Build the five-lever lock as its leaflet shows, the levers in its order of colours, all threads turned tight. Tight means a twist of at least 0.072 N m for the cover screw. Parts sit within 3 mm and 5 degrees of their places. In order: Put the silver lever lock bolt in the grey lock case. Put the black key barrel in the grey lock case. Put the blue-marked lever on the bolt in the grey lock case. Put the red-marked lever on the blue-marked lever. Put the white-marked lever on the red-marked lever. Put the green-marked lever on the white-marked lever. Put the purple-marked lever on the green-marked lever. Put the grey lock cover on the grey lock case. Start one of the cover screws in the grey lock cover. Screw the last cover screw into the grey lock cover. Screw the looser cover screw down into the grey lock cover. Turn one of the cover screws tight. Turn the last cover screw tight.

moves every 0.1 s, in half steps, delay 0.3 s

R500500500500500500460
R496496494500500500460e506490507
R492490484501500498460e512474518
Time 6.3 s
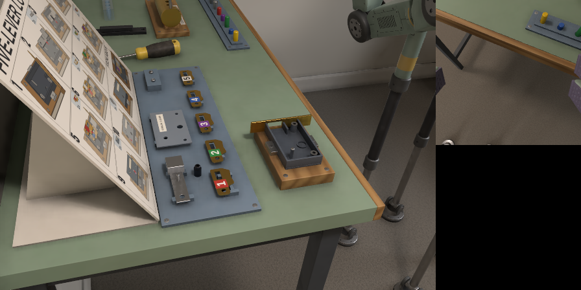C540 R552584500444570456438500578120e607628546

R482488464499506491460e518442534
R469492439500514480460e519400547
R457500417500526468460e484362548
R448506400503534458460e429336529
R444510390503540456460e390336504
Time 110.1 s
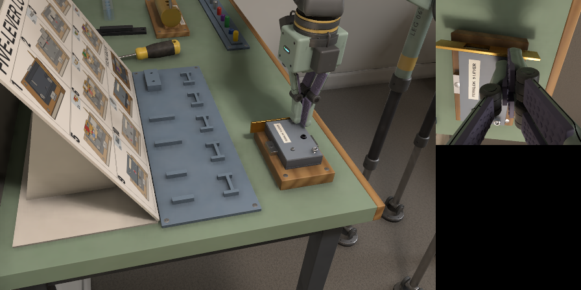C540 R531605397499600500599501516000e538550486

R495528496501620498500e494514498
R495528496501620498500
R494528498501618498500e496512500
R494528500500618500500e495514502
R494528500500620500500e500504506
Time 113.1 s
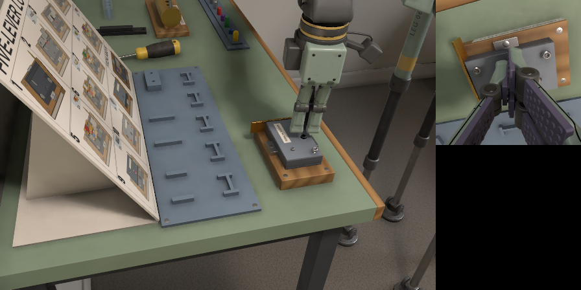C540 R533603386500600500521500402000e534558474

R510500476500388500500e502490479
R506500485500386500500e501498483
R505500493500384500500e498514490
R502502501500386500500e501496503
R501500503500386500500e502490505
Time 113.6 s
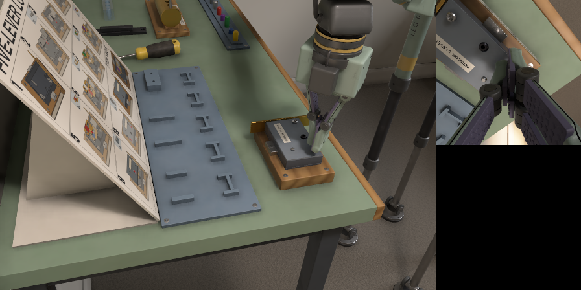C540 R536603378500600500595500469000e534560466

R498498504500386500500
R497502503501388498500e498506504
R495502502501388498500e502490505
R497498503500386500500
R497500503500384500500e498508499
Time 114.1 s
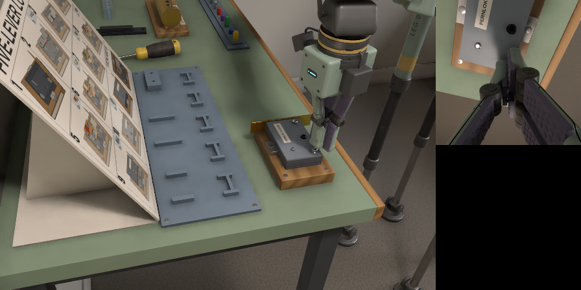C540 R536603378500600500574500567000e533561467

R496502500500384500500e502492505
R494500500500388500500e501494503
R496500500500384500500e498508499
R496504498500384500500e501498498
R497506497500386500500e501498498
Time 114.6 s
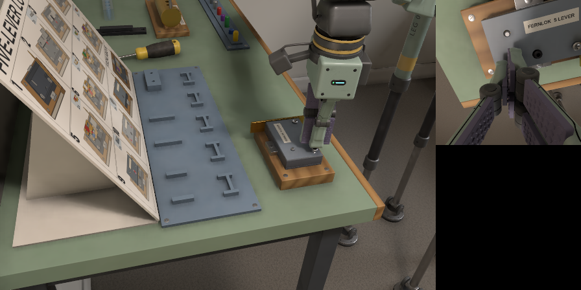C540 R535603379500600500481500598000e534560467

R497504497500396500500e499506497
R499506497501410498500
R499510497500442500500
R499514497
R500516500500516500500e500500506
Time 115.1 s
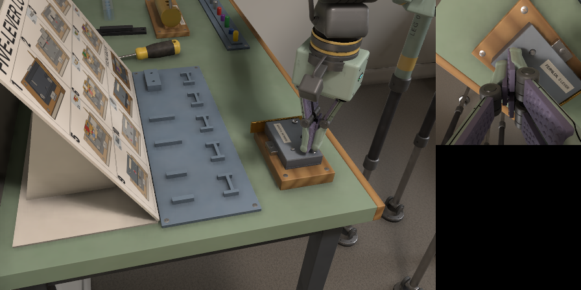C540 R534604378500600500407500537000e533562466

R500518500501548498500e501492507
R501522503501580498500e501492507
R501526503500602500500e502492512
R503528503502616501500e503488508
R504528502503618499500e504486506
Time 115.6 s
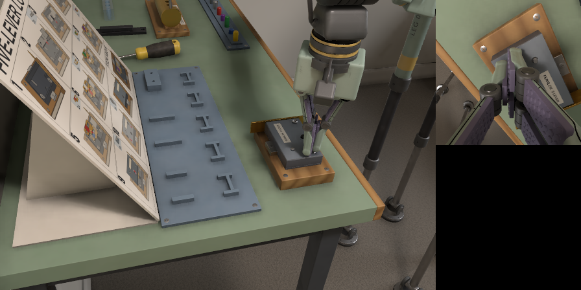C540 R534604378500600500408500540000e533561467

R504528502503616499500e505484504
R504528502503618499500e501496503
R503528499503618499500
R503528499501616498500e502492501
R503528499501618498500e506482502
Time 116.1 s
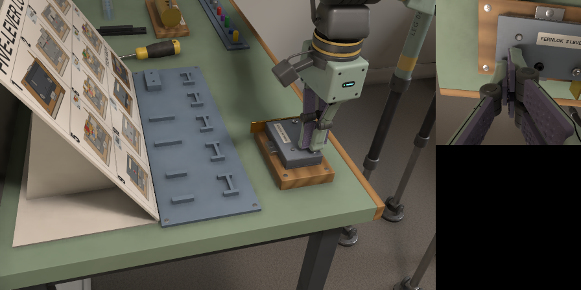C540 R535605379499600499487501599000e535556469

R503528499502618496500e507480499
R501528498503616497500e504488495
R502528496503618497500e497510492
R502528496501618498500e498508495
R501528498501618498500e496512498
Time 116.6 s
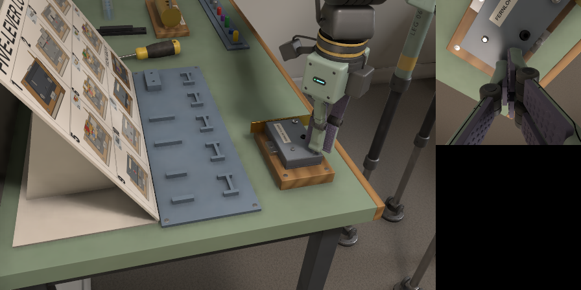C540 R536605378499600499579501561000e537550468

R499528497502618496500e495514496
R499528497502618496500e497506497
R499528497502618496500e494516498
R498528499501618498500e494514498
R496528498501618498500e497508501
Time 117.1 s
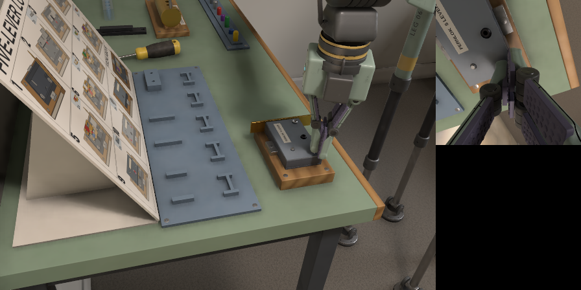C540 R536605377499600499593501462000e537550467

R496528498501618498500e496514500
R496528500499618497500
R497528501499618497500
R497528501501618498500e497508503
R497528501501618498500e491524501
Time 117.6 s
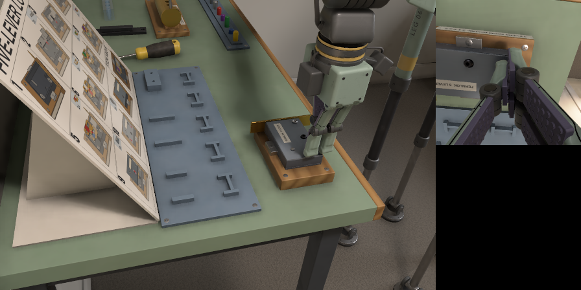C540 R535605376499600500514500401000e537550466

R497528503501616498500e494514504
R498528504501614498500e501496507
R499528502501592498500e504490506
R499528502500566500500e502494505
R500528500500536500500e500498504
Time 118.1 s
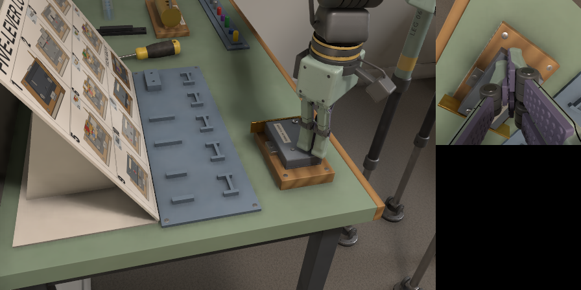C540 R534605377500600500421500438000e537550467

hold
hold
R501514498503498499500
R501500498503490499500
R502498496501460498500
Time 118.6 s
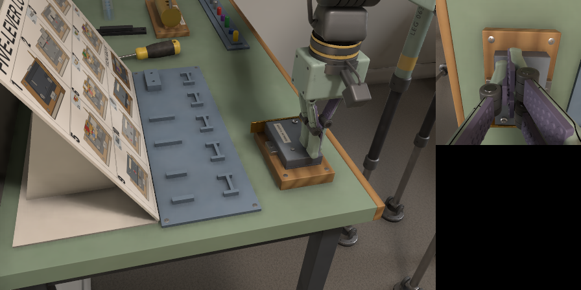C540 R534605377499600499404499473000e538547468

R502498496498426499500
R502500496500402500500e491524496
R502500496500390500500
R503500497500384500500e492524494
R503500497500382500500
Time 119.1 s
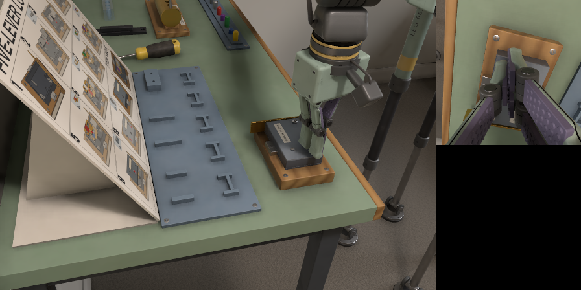C540 R534604377500600500421500439000e536551467

R505502498500384500500e493524495
R504502500500384500500
R506500502500384500500e494522498
R506500502500382500500
R504502502500384500500e494522498
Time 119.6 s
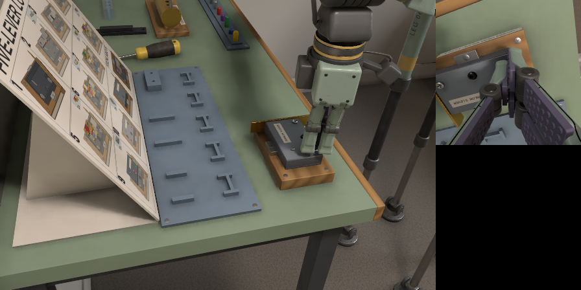C540 R535604376500600500513500401000e534558465

R503502503501382498500e500496504
R502500505500384500500e502488505
R501500507500384500500
R500502504500386500500e500498504
R498502504500386500500e503486508
